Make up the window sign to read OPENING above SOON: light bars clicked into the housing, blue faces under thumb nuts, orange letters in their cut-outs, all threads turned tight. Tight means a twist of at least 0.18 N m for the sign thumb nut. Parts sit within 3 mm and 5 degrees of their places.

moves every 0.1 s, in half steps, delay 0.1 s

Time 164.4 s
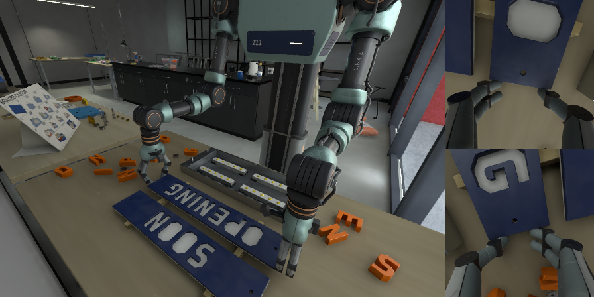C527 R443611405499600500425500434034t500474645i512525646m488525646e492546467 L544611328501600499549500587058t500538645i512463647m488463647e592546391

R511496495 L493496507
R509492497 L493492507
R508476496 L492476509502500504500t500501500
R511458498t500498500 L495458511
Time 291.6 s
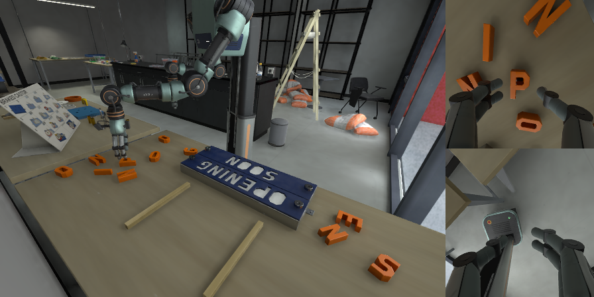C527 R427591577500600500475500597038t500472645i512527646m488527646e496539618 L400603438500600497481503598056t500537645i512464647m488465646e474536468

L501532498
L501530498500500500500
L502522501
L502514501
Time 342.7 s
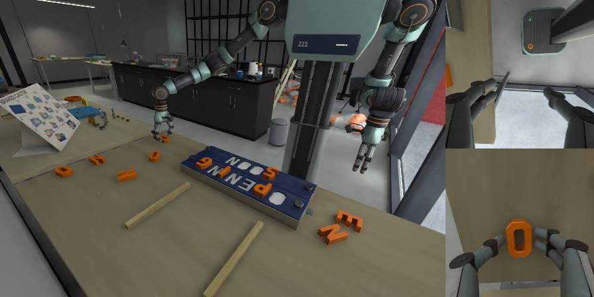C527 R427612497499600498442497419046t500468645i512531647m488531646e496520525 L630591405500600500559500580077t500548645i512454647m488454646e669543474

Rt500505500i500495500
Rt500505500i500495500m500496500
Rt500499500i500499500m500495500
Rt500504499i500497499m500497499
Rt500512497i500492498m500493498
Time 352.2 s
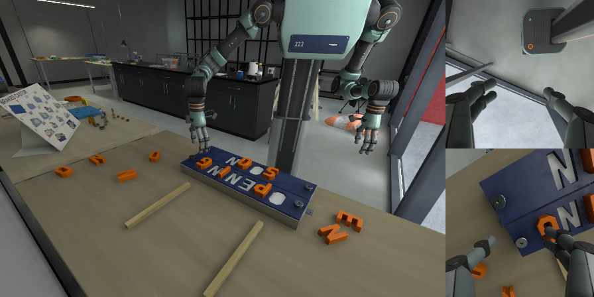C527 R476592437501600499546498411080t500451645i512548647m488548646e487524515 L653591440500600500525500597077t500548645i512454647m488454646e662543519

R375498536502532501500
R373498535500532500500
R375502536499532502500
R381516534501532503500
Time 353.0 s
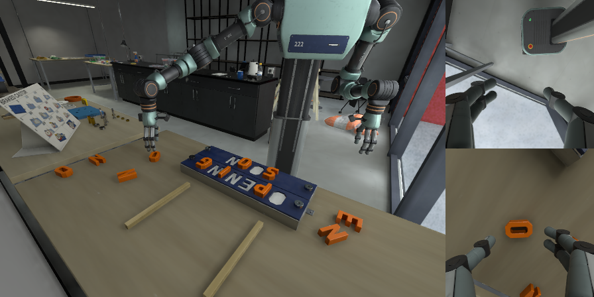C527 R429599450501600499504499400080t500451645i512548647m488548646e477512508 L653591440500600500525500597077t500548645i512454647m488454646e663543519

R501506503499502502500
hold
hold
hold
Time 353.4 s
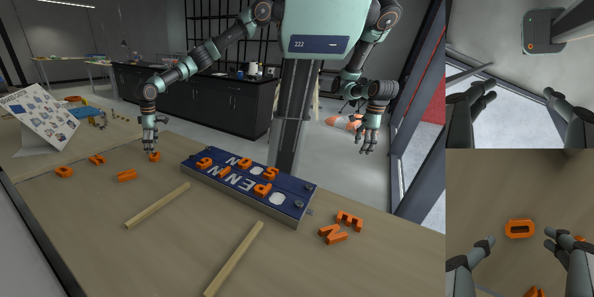C527 R428600451500600499503499400080t500451645i512548647m488548646e478514506 L653591440500600500525500597077t500548645i512454647m488454646e663543519

hold
hold
R503496499
hold
hold
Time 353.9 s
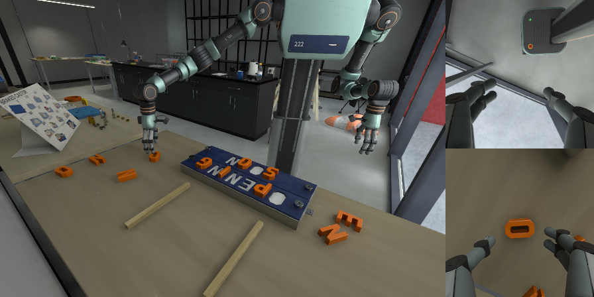C527 R428600450500600499503499400080t500451645i512548647m488548646e478514506 L653591440500600500525500597077t500548645i512454647m488454646e663543519

hold
R504510501500498500500
R504524501
R502538501499498502500
R502544501
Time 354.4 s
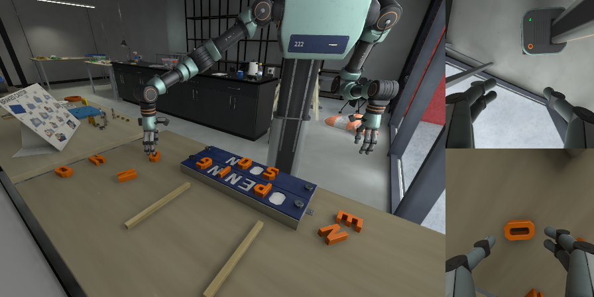C527 R428603450500600499504499400080t500451645i512548647m488548646e480516504 L653591440500600500525500597077t500548645i512454647m488454646e663543519

R503534502
R503522502
hold
hold
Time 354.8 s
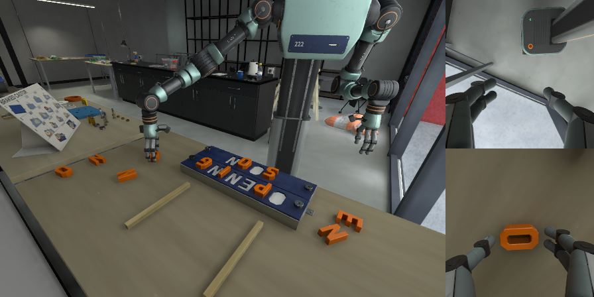C527 R428611450500600499504499400080t500451645i512548647m488548646e483520499 L653591440500600500525500597077t500548645i512454647m488454646e663543519

hold
hold
R502498501
Rt500505500i500496500m500495500
Rt500506500i500495500
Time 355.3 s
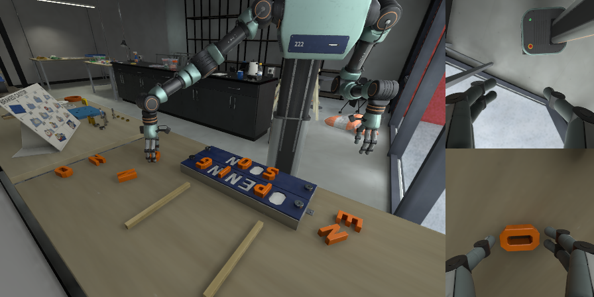C527 R428611450500600498504499400080t500451645i512548647m488548646e483520499 L653591440500600500525500597077t500548645i512454647m488454646e663543519

Ri500495500m500495500
Ri500495500m500495500
Rt500504500i500495500m500495500
Rt500504500i500495500m500495500
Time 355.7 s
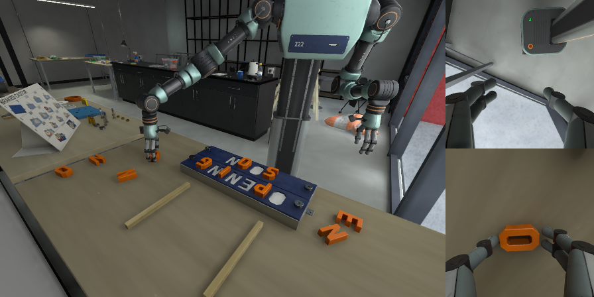C527 R428612450500600498504498400069t500456645i512543647m488543646e483520499 L653591440500600500525500597077t500548645i512454647m488454646e663543519

Rt500505500i500495500m500495500
Rt500505500i500495500m500495500
Rt500499500i500499500m500500501
Rt500507499i500495499m500495499
Rt500516497i500489498m500489498
Rt500522495i500485497m500484497
Rt500521496i500485498
Rt500521496i500484498m500483498
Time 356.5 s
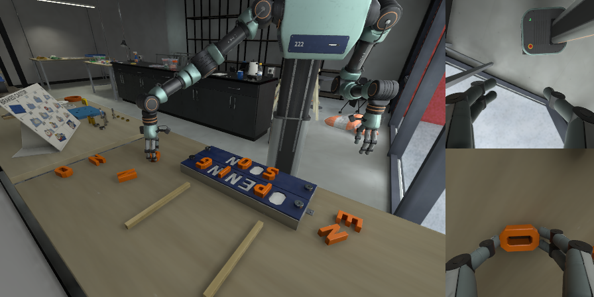C527 R428612450500600499504499400059t500461645i512537646m488537646e483520499 L653591440500600500525500597077t500548645i512454647m488454646e663543519

Rm500483497
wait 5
R502498501
hold
hold
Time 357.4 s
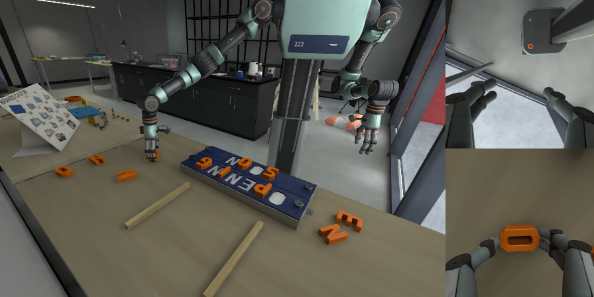C527 R428612450500600498504498400058t500462645i512537646m488537646e483520499 L653591440500600500525500597077t500548645i512454647m488454646e663543519

R503492502
R503482502
R502462501
R506442499
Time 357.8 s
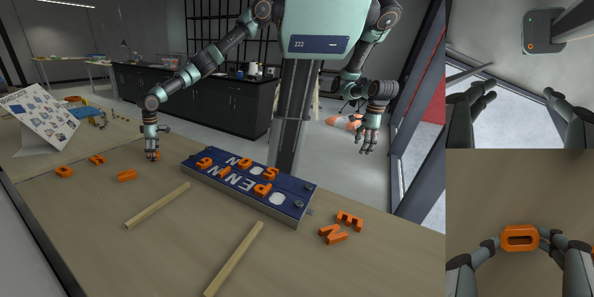C527 R428610450500600499504499400058t500462645i512537646m488537646e481518502 L653591440500600500525500597077t500548645i512454647m488454646e663543519

R526422493500508500500
R549414487500516500500
R582434478501518498500
R608464469499520497500
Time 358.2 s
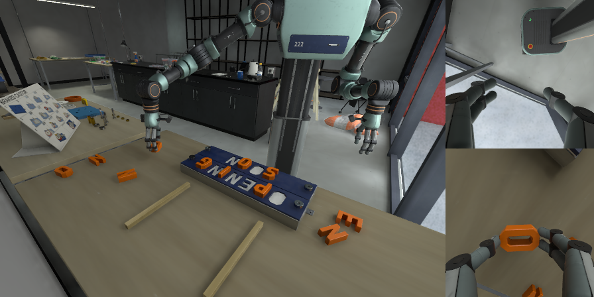C527 R435594448499600499497499400058t500462645i512537646m488537646e476509513 L653591440500600500525500597077t500548645i512454647m488454646e663543519

R621486463498522499500
R619494462500520500500
R622498461501520498500
R618498464498522499500
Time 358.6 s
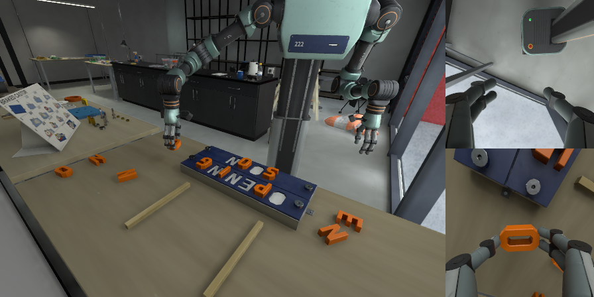C527 R457591441499600499484499401058t500462645i512537646m488537646e478513516 L653591440500600500525500597077t500548645i512454647m488454646e663543519

R618498464498522499500
R618496464500520500500
R622496461501520498500
R618498464500520500500
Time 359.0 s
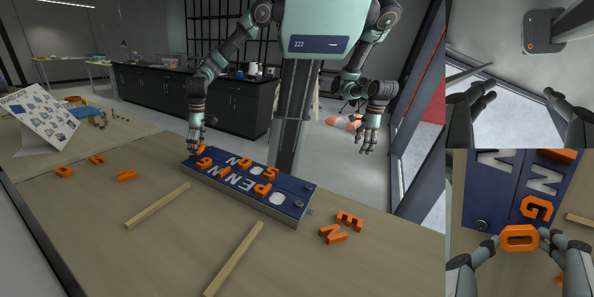C527 R483592432499600499468499405058t500462645i512537646m488537646e492529512 L653591440500600500525500597077t500548645i512454647m488454646e662543519

R619498462498520499500
R621498463498522499500
R618496464500520500500
R618496464500520500500
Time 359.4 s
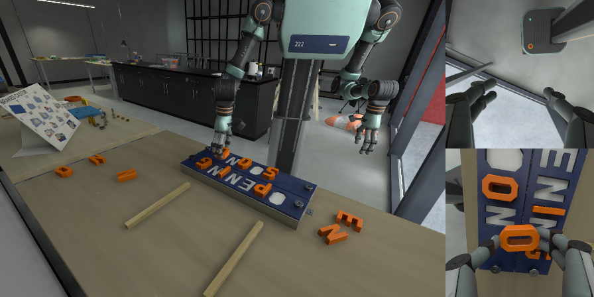C527 R512592423499600499452499412058t500462645i512537646m488537646e523546500 L653591440500600500525500597077t500548645i512454647m488454646e662543519

R614498466500520500500
R610500468500518500500
R580506477500512500500
R545512487
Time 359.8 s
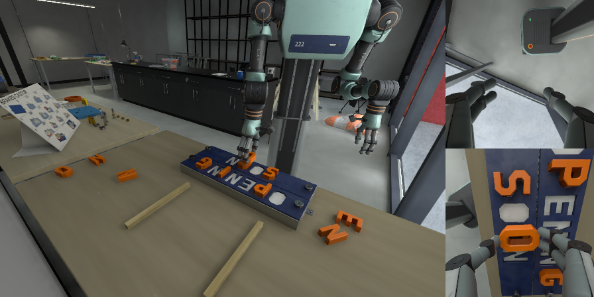C527 R533591416499600499441499419058t500462645i512537646m488537646e545548493 L653591440500600500525500597077t500548645i512454647m488454646e662543519

R516512498
hold
R499500502
hold
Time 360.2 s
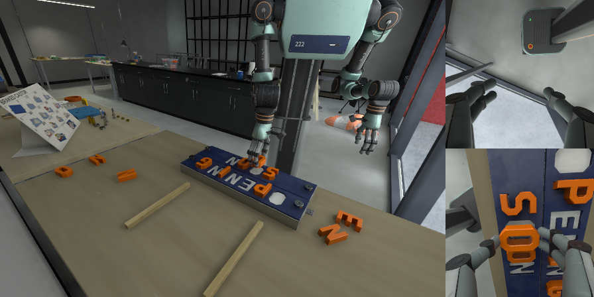C527 R539594414499600499440499420058t500462645i512537646m488537646e552548492 L653591440500600500525500597077t500548645i512454647m488454646e662543519

hold
hold
R499498504
R497498505
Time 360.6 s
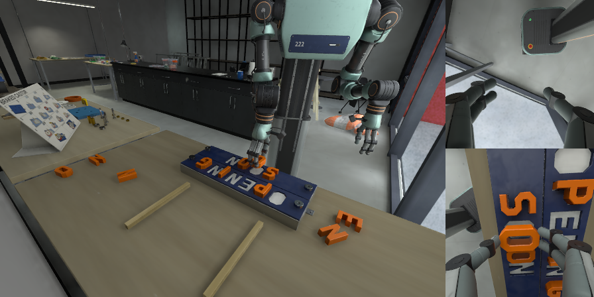C527 R539594413499600499440499420058t500462645i512537646m488537646e552548492 L653591440500600500525500597077t500548645i512454647m488454646e662543519

hold
hold
hold
R502520501t500524494i500481496m500480496
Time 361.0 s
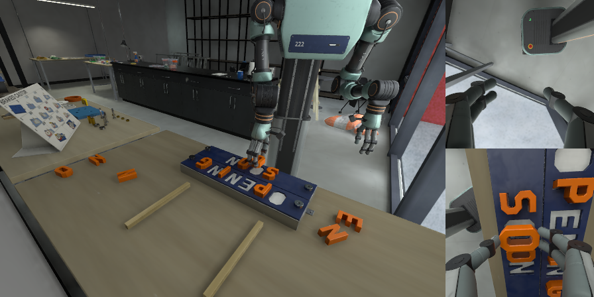C527 R539594414499600499440499420058t500462645i512537646m488537646e552548492 L653591440500600500525500597077t500548645i512454647m488454646e662543519

R502540501497498501500t500529492i500477495m500476495
R501536503t500530492
R501522503t500531492i500476495m500475495
R501516503
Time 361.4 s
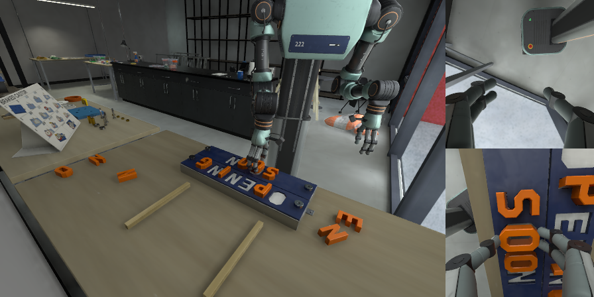C527 R539600414499600498441498420058t500462645i512536646m488537646e551548493 L653591440500600500525500597077t500548645i512454647m488454646e662543519

R499516504
R499512504
hold
hold
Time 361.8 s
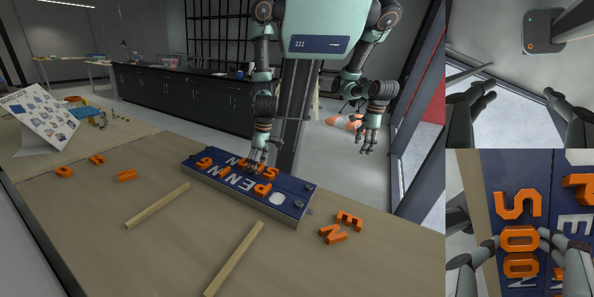C527 R539602414499600498440497420057t500462645i512536646m488537646e551548493 L653591441500600500525500597077t500548645i512454647m488454646e662543519

R501506503t500523495i500482497m500480496
R501502503503500499500t500508499i500494499m500493499
R501500503t500499500i500501500m500501500
Rt500498500i500502500m500502500
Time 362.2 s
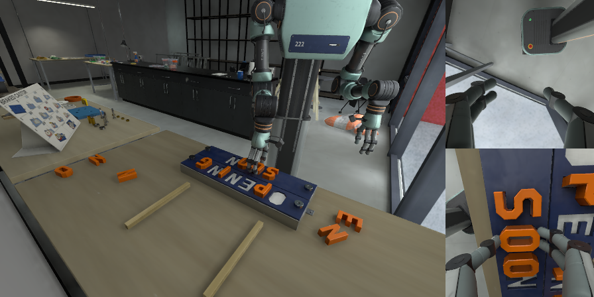C527 R539602414499600499441499420059t500462645i512537646m488538646e551548493 L653591440500600500525500597077t500548645i512454647m488454646e662543519

R501496503t500497500i500503500m500503500
R501492503t500497500i500504500m500504500
R501482503t500492500i500509500m500508500
R501472503503500499500i500507500m500506500
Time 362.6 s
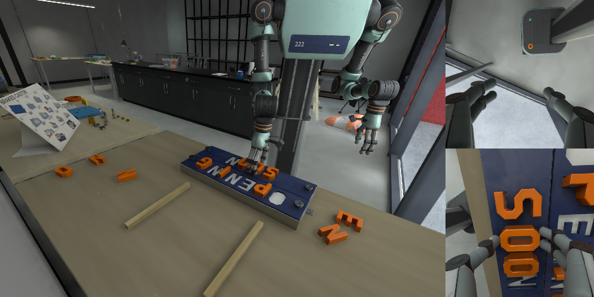C527 R539601414499600499441499420066t500458645i512541646m488542646e551548493 L653591440500600500525500597077t500548645i512454647m488454646e662543519

R500462500t500496500
R500458500i500501500m500501500
R501466503
R501476503
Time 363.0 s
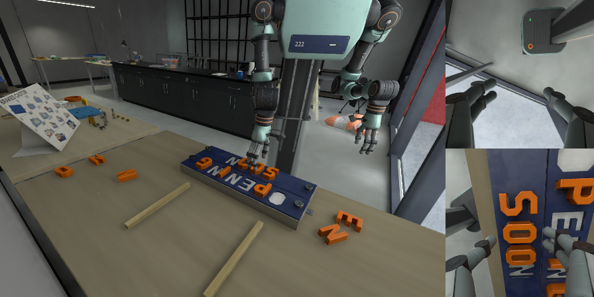C527 R539594413500600500441500420077t500453645i512547646m488547647e551548491 L653591440500600500525500597077t500548645i512454647m488454646e662543519

hold
hold
hold
R499498502
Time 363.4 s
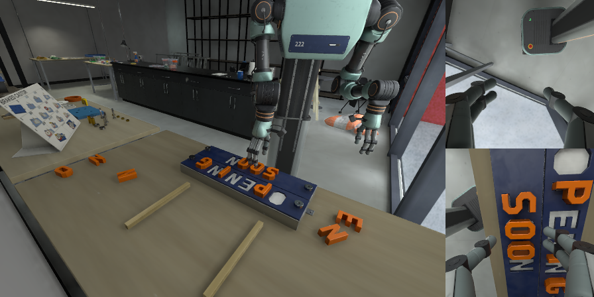C527 R539592414500600500441500420077t500453645i512547646m488547647e552548491 L653591440500600500525500597077t500548645i512454647m488454646e662543519

hold
B502495497
B505486492
B508476486
B511466480
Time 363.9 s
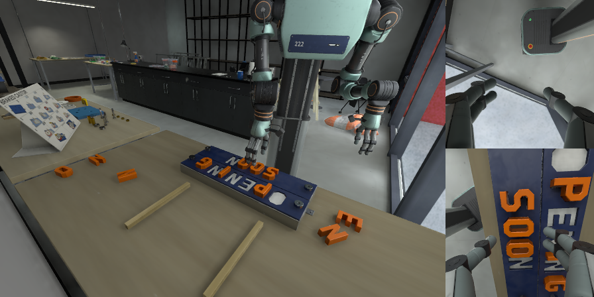C527 R536591414499600500440500420077t500453645i512547646m488547647e549548491 L651592439499600500526500597077t500548645i512454647m488454646e660543517

B513458476
B516450472
B517445468
B518441465
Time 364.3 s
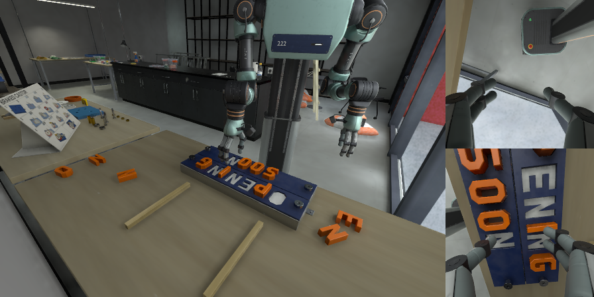C527 R506591417500600500433500426077t500453645i512547646m488547647e522548493 L622591433500600500534500594077t500548645i512454647m488454646e635543509

B519438463
B520435462
B520436463
B519436463
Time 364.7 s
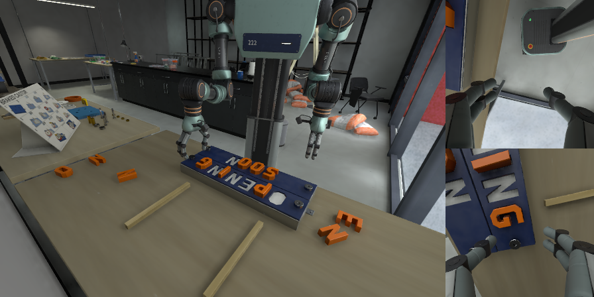C527 R473591424500600500426500432077t500453645i512547646m488547647e499548497 L590591428500600500543500590077t500548645i512454647m488454646e614543503

B518440464
B517445467
B516452472
B513460477
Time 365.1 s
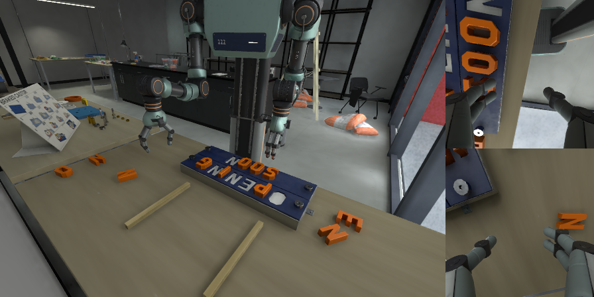C527 R436592435500600500419500441077t500453645i512547646m488547647e471548505 L553591427500600500552500585077t500548645i512454647m488454646e585543499

B510468481
B507477486
B504487492
R507496500
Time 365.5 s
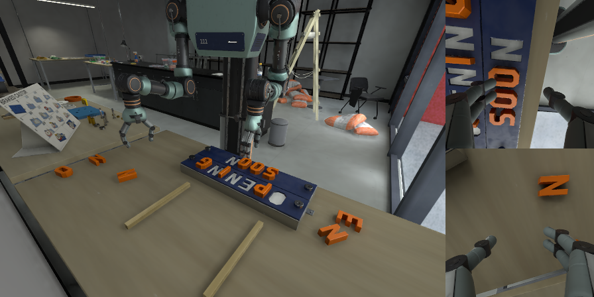C527 R416592443500600500416500446077t500453645i512547646m488547647e456548511 L532591428500600500557500582077t500548645i512454647m488454646e569543498

hold
hold
hold
hold
